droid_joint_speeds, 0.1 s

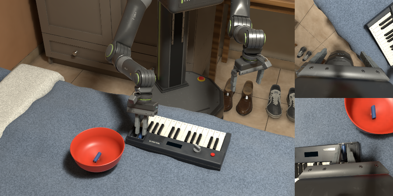R joints 18 35 87 20 -84 48, 568 -477 639, 35 -24 -90, -70 -71 -9, 18. L joints 56 -19 62 -6 -116 25, 596 -34 751, 0 0 -100, 0 -100 0, 110. Torso joints 536. Camera 1656 -922 1749, -71 31 -63, 40 92 0

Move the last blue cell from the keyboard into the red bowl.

[-0.02, -0.02, -0.04, -0.01, 0.05, -0.01, 0.84, 0.00, 0.00, 0.00, 0.00, 0.00, 0.00, 0.00, 0.000]
